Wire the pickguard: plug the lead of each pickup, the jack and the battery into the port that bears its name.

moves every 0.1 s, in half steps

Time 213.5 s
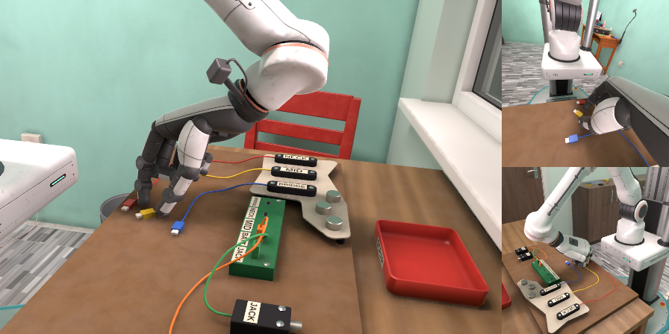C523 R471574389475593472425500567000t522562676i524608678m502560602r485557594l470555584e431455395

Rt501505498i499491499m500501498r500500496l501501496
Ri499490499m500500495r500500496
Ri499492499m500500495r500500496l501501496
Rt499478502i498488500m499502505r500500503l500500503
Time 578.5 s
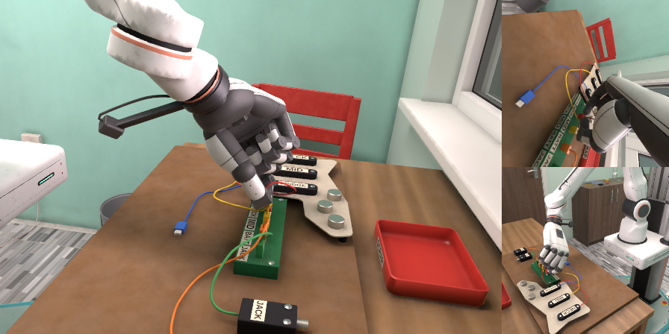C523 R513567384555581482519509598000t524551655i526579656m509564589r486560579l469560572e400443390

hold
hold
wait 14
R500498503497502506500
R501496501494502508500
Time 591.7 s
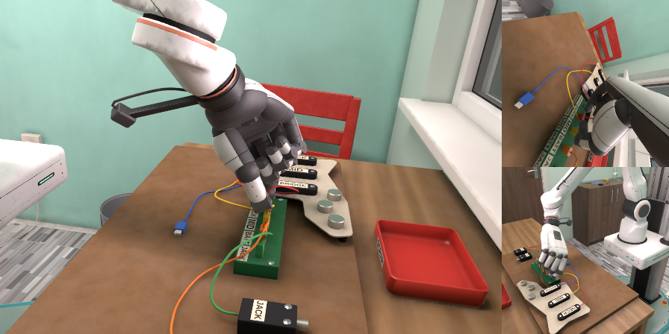C523 R513569385547586480517513598012t525542655i525589657m509562605r486557591l470555585e403444390

Rr500500503
hold
Rt499501500
R497498500
R494486500t499502500
R490474501500498500500
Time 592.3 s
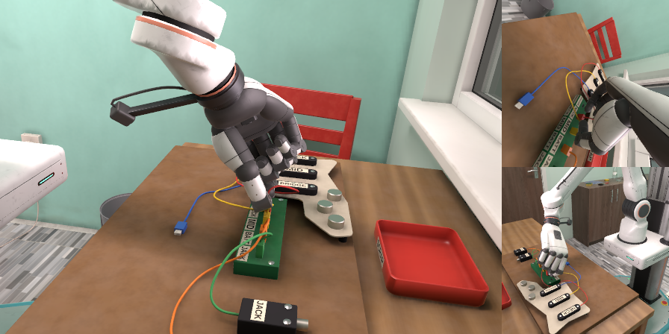C523 R513567385547586480517513598011t525543655i525589657m509562605r486557594l470555585e402444391

R486470503499492504500
R483472503497484508500
R482476501494476514500
R482480498493472518500
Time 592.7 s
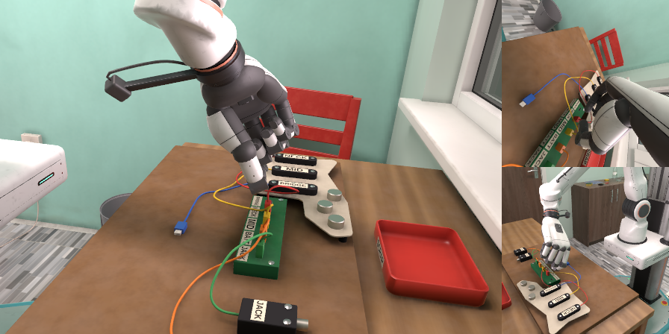C523 R509561386545588483505516599010t524544655i525589657m509562605r486557594l470555585e399443392

R482486498493470521500
R480488500491470523500
R480490500490470521500
R479494501490470521500
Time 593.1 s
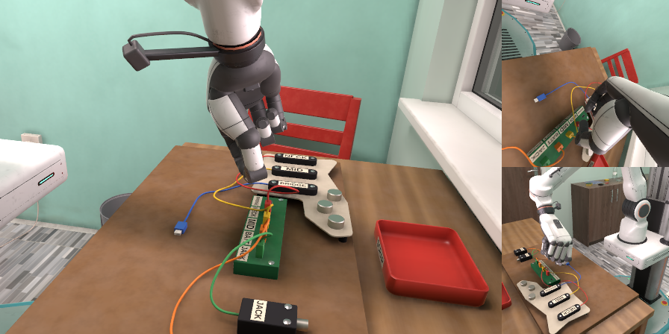C523 R505559386536592486483521596010t524544655i525589657m509562605r486557594l470555585e405445391

R479496501490470521500
R479498501490470521500
R479500501490470521500
R477502503488472522500
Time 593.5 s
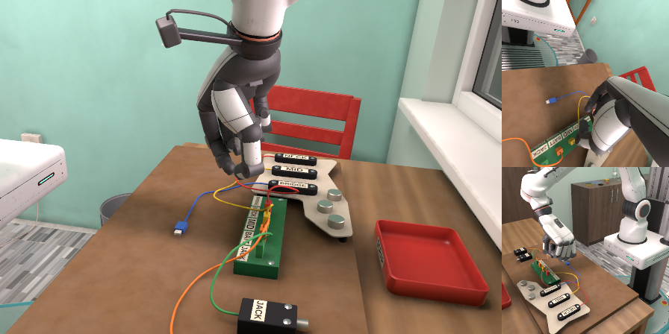C523 R499559386523596486455523586010t524544655i525589657m509562605r486557594l470555585e411447391

R476504501488472522500
R476504501487472521500
R477506500487472521500
R479508501487472521500
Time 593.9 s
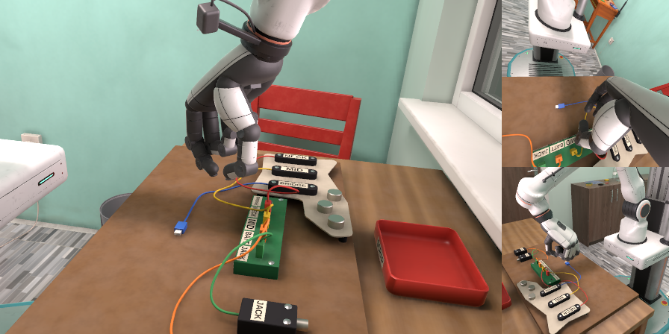C523 R494560387511597480434522572010t524544655i525589657m509562605r486557594l470555585e417451393

R479510501486474520500
R479510501484474521500
R479512501484474521500
R480514500483472520500
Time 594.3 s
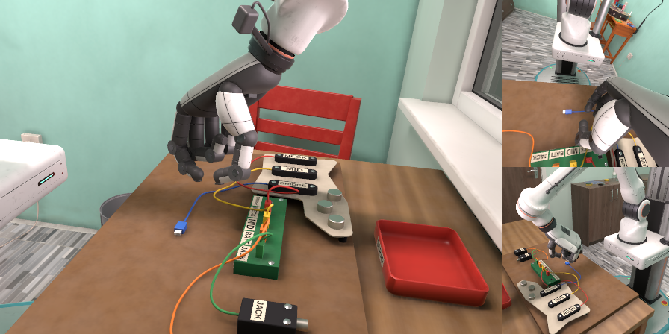C523 R489563387502596472420518557010t524544655i525589657m509562605r486557594l470555585e424454397

R479514498483472520500
R480514500484474518500
R482516498484474518500
R483516500481474518500
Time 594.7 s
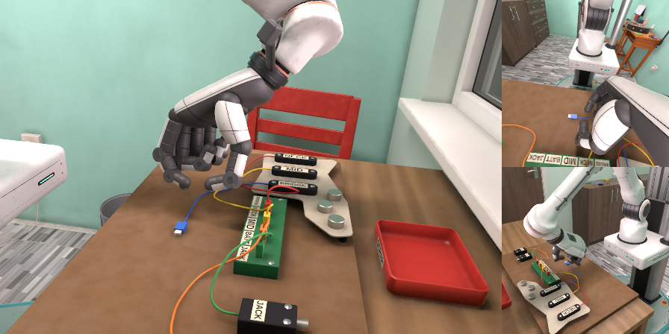C523 R485566386496592460408512536010t524544655i525589657m509562605r486557594l470555585e429458402

R483518500481474518500
R484518498483474517500
R487520496484478513500
R489522497487484510500
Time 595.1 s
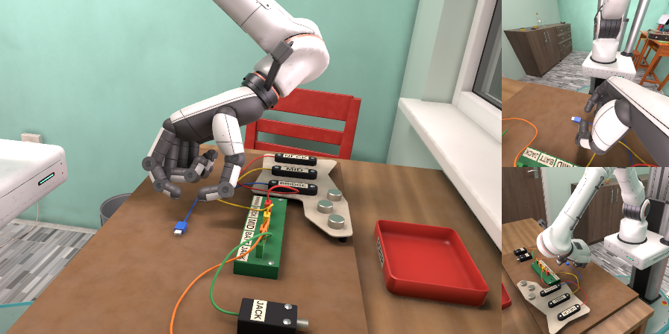C523 R481571385494584445401502514010t524544655i525589657m509562605r486557594l470555585e433462408

R492522497493492507500
R493518496
R496510496
R496502499501500499500
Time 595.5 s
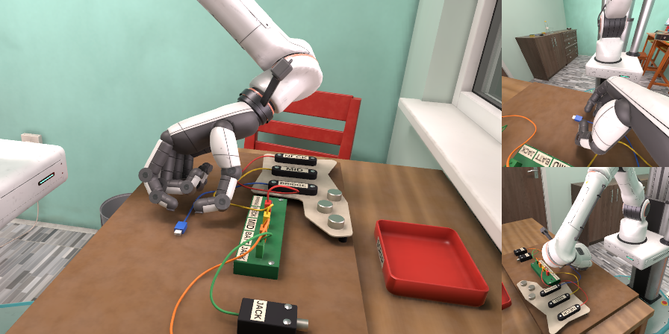C523 R480575384493581442401499511010t524544655i525589657m509562605r486557594l470555585e435464409

hold
hold
hold
R499502496
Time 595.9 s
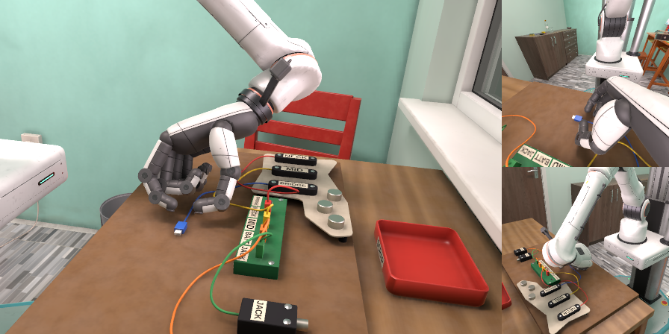C523 R480575384493582443401499511010t524544655i525589657m509562605r486557594l470555585e435464409

R497504491
R496506490
R496506490501498499500
R496506490
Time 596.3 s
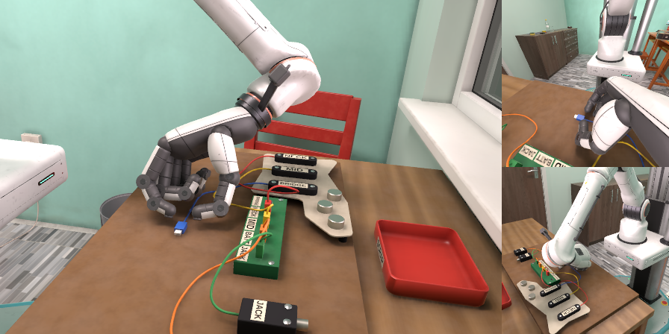C523 R480577383494582443401499510010t524544655i525589657m509562605r486557594l470555585e435464409

R497504491
R497504491
R497504494
R497504497
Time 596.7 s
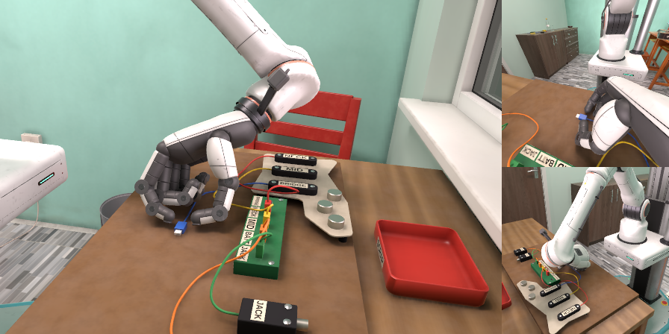C523 R480578381494582443400500510010t524544655i525589657m509562605r486557594l470555585e436464408

R499504499
R497504500
R497504500
R499504499
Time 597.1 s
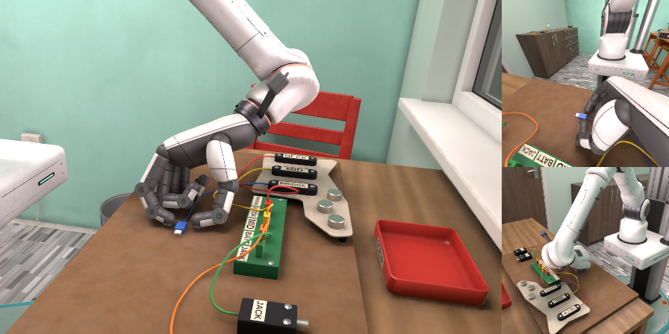C523 R480579381494582443400500510010t524544655i525589657m509562605r486557594l470555585e436465408

R499504499
R497506500
R499498499
hold
hold
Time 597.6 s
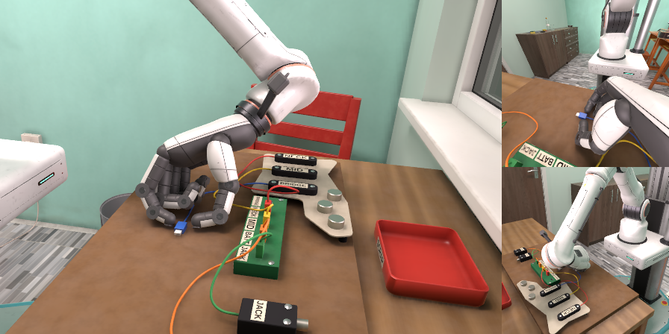C523 R480580381494582443400500510009t525545655i525589657m509562605r486557594l470555585e436465408

hold
hold
hold
R496498499
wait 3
Rt500504500i500495500
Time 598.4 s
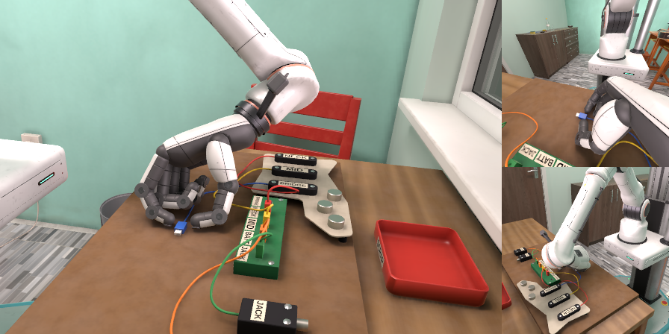C523 R480579381494582443400500510009t524545655i525589657m509562605r486557594l470555585e436465408

hold
Rt500504500i500495500
Rt500503500i501494500
Rt500503500
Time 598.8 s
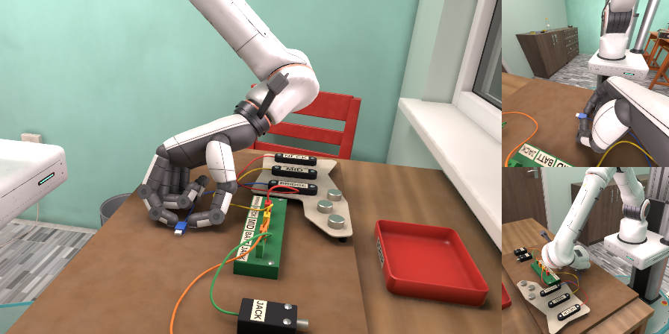C523 R480579381494582443400500510001t525549655i526582657m509562605r486557594l470555585e436465408

Rt500503500i501494500
Rt500500499i500498499
Rt500502498i500496497m500500498r500500498l500500498
Rt501506497i501494496m500500495r500500496l501500496
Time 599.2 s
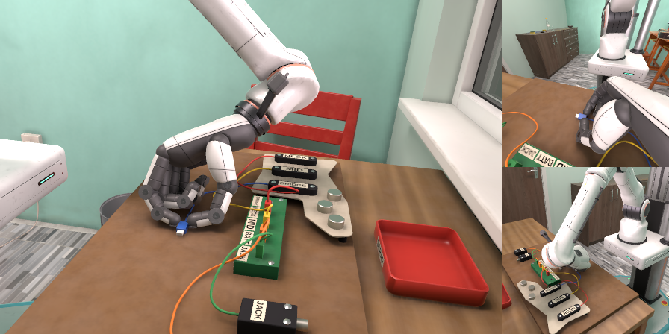C523 R480579381494582443400500510000t524549654i526580656m509562604r486557593l470555584e436465408

Rt501508496i501493496r500500496
Rt501509497i501492497m500500495r500500496l501501496
Rt501508497m500500496r500500496l501501496
Rt501505498i501495498m500500496r500500496
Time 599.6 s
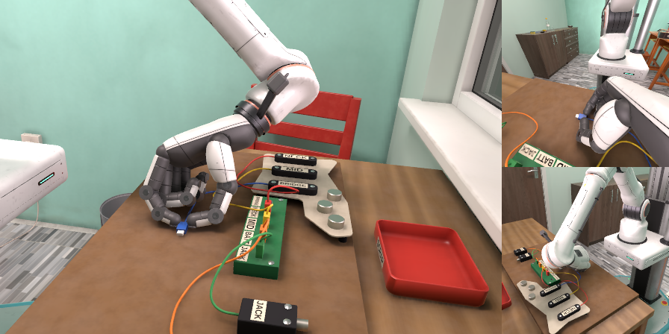C523 R480579381494582443400500510000t524550655i526580657m509562598r486557588l470556579e436465408

Rt501504498i501496498m500500496r500501496l500501497
Rm500500496r500501496l500501497
Rt500504498m500500496r500501496l500501497
Rm500501496r499501497
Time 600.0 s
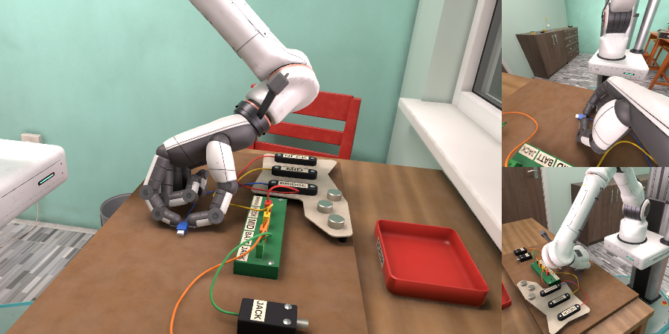C523 R480579381494582443400500510000t525550654i526580657m509562593r486558583l470557575e436465408

Rr499502498l500501498
hold
hold
Rr500502499
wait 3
Rm500501499r499500499l500501499
hold
Rr500501499
Rm500500499r500501499
hold
hold
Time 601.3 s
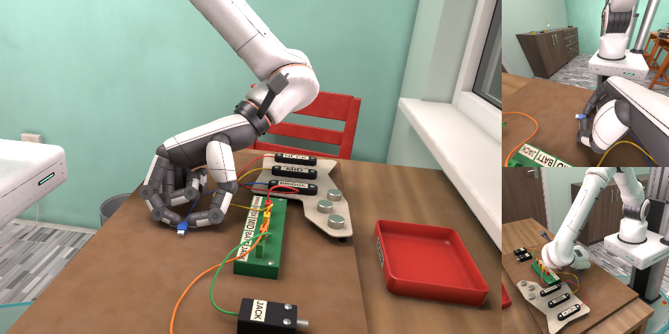C523 R480579381494582443400500510001t524550654i526580657m509564589r486561579l469559572e436465408

Rt500502499i500498499
Rt501500500i500499500m500500501
Rt500499500i500501500
Rt500498500i500502500
Rt500498500i500503500
